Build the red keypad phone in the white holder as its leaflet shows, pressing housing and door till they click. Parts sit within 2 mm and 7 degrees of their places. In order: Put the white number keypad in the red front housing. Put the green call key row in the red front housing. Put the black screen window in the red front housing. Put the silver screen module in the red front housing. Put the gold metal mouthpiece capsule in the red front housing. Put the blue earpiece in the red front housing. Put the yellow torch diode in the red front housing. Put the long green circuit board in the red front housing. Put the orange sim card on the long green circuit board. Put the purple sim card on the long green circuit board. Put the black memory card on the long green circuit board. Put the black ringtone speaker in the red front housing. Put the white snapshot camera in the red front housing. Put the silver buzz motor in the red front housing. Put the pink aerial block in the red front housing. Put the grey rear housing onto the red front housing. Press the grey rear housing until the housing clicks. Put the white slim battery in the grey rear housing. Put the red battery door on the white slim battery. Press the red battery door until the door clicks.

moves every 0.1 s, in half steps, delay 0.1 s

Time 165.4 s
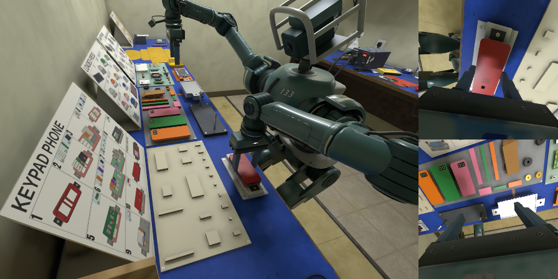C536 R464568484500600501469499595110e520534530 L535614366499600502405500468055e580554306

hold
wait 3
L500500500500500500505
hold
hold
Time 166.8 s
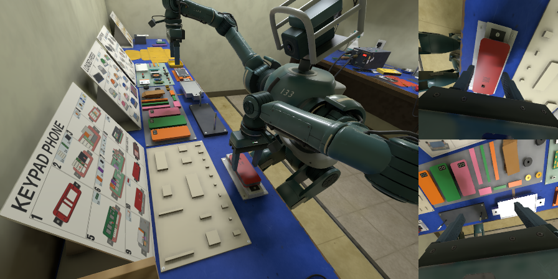C536 R464567484500600501469499595110e520534530 L535613366500600502405500468060e580554306

hold
hold
hold
L500500500500500500477
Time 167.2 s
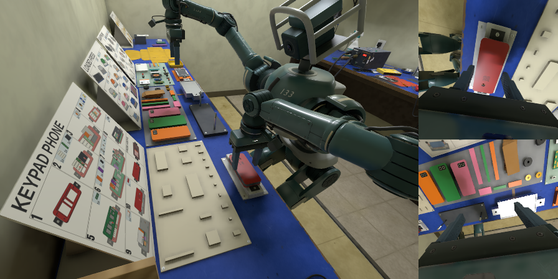C536 R464567484500600501469499595110e520534530 L535612366500600501405500468060e580552306

hold
hold
hold
hold
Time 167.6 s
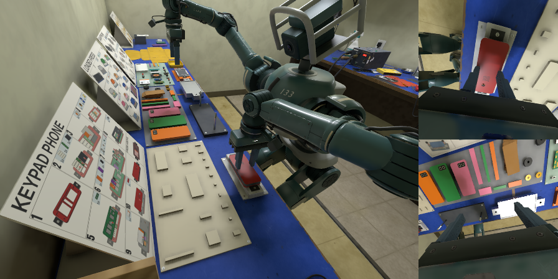C536 R464567484500600501469499595110e521534530 L535612366500600501405500468037e580552306

hold
L500502500
L500506500
L500508500
L500508500
L500506500
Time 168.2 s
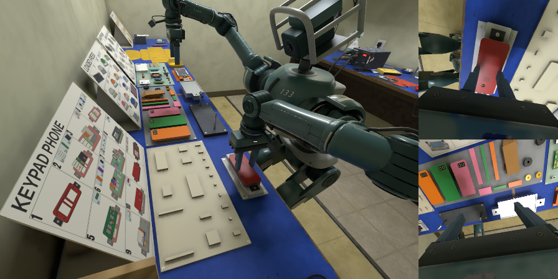C536 R464567484500600501469499595110e521534530 L535613366500600501405500468037e580553306

L500504500
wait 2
L500510500
L500516500
L500520500
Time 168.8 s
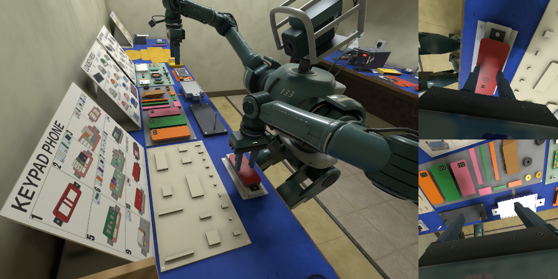C536 R464567484500600501469499595110e521534530 L535614366499600501405500468037e579553306

L500522500
L500522500
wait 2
L500498500
L500472500
L500436500
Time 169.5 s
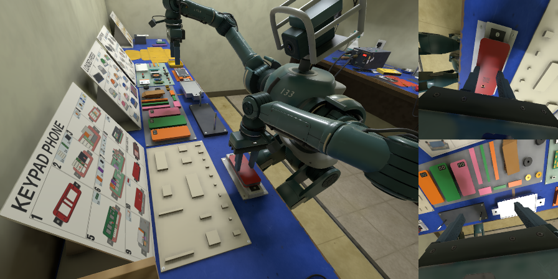C536 R464568484500600501469499595110e521534530 L535614366500600501405500468037e579553306

L500412500501500502532e515466511
L500414500
L501426502
L500444500
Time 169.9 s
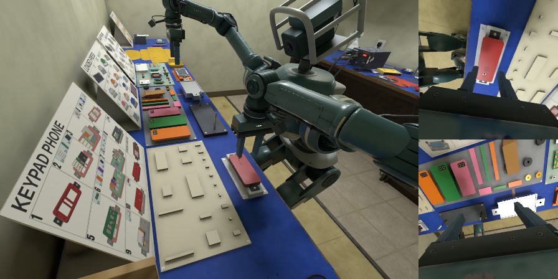C536 R464567484500600501469499595110e521534530 L534600366499600502405500468043e582548308

L500460500
L500480500
hold
hold
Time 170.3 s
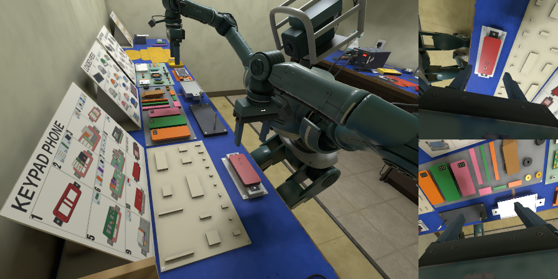C536 R464567484500600501469499595110e521534530 L535589366499600502405500468069e583545309

hold
hold
hold
hold
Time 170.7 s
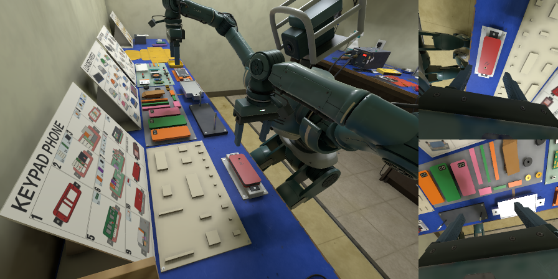C536 R464567484500600501469499595110e521534530 L535589366499600502405500468069e583545309

hold
hold
hold
